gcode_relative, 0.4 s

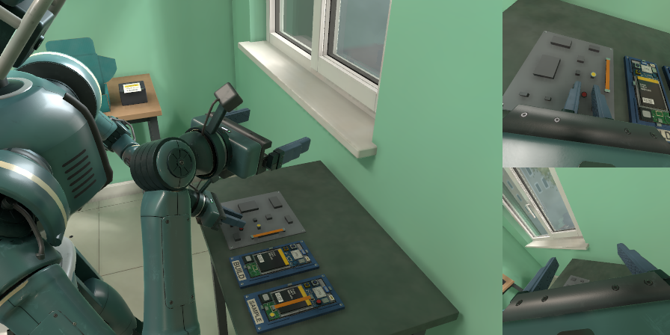R 436 -111 470, 78 60 -16, 59 -80 -12, 110. L 424 218 35, 80 9 -60, 11 -99 0, 21. Base. Camera 299 -669 757, 15 84 -53, 98 -20 -3

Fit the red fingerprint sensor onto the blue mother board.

T2 G91 G1 X1.1 Y-0.1 Z-15.0 A0.1 B-0.6 C0.0 S21.0
